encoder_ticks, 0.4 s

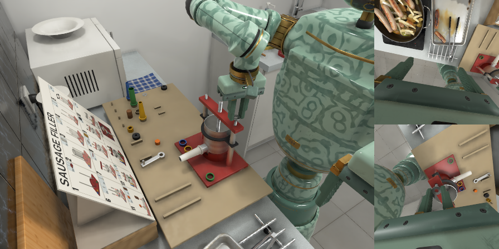R joints 115 24 -94 111 -104 106 -25, 370 -58 293, 0 0 -100, 97 -23 0, 21. L joints 137 46 -115 81 163 -128 77, 477 325 412, 0 0 -100, 0 -100 0, 110. Torso joints 417. Base. Camera 741 336 730, -35 -65 -67, -88 48 -1
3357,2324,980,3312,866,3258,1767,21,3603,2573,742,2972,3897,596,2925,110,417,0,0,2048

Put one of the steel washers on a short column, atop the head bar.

3346,2317,976,3310,858,3249,1776,0,3603,2573,742,2972,3897,596,2925,110,417,0,0,2048
